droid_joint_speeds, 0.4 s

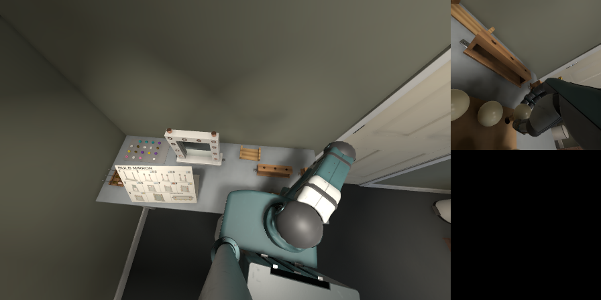R joints 32 94 136 -97 -14, 262 -120 74, 8 -22 -97, 92 -35 16, 31, tips 15 24 124, 21 70 126, 4 70 125. Torso joints 875. Base. Head 12 62. Camera 3 187 1028, 46 10 -88, 22 -98 0

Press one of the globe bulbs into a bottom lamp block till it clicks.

[0.00, -0.14, 0.17, -0.03, 0.00, 0.83, 0.000, 0.000, 0.000, 0.000, 0.000, 0.000, 0.000, 0.000, 0.000, 0.000, 0.000, 0.000, 0.000, 0.00, 0.00]
